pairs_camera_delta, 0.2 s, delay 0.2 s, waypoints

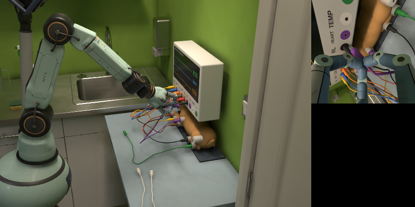R 73 13 1546, 64 38 67, -73 57 37, 2, tips 0 -8 129, 9 3 132, -8 3 133. Camera 887, -1 -90 -43

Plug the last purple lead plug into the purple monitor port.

position x=+30 y=+8 z=+18 rotation rx=+1.6 ry=-0.1 rz=+1.0 grip=-2 thumb thumb_x=+0 thumb_y=+6 thumb_z=-3 index index_x=-14 index_y=-6 index_z=-10 middle middle_x=+14 middle_y=-5 middle_z=-11
